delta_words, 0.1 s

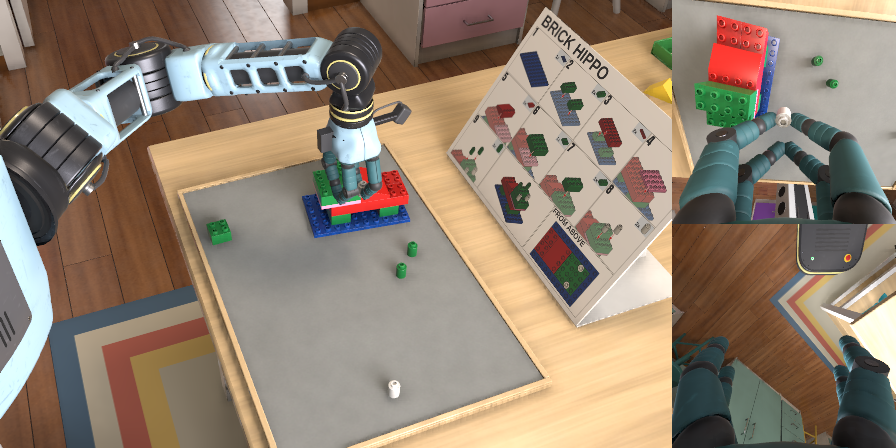R -167 567 39, 0 100 0, 33 0 94, 112, tips 19 -66 131, 19 66 131, -19 66 131, -19 -66 131. L 23 784 876, 1 100 0, 43 0 -90, 10, tips 18 12 130, 19 -14 131, -19 -5 131, -19 6 130. Base. Camera 913, 0 70 72, 100 0 0

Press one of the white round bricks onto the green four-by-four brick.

R right 0 tipaway 0 L left 36 up 7 away 34 tipaway 1 cw 4 tipleft 1 close 10t500491497i500513494m500515492r500488493 B500500500
